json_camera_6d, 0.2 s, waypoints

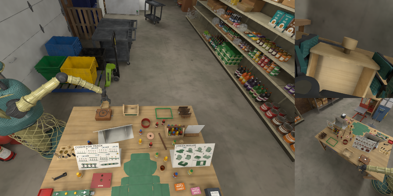R -603 70 1872, -5 65 75, 100 -1 8, 98. Base. Camera 1518, 6 -66 -75
{"arm": {"position": [-0.603, 0.070, 1.872], "rotation": [-0.054, -0.756, 0.652, 0.997, -0.006, 0.075], "gripper": 0.098}, "base": [0.000, 0.000, 0.000]}

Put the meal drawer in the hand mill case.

{"arm": {"position": [-0.604, 0.071, 1.872], "rotation": [-0.053, -0.762, 0.645, 0.997, -0.005, 0.077], "gripper": 0.085}, "base": [0.000, 0.000, 0.001]}
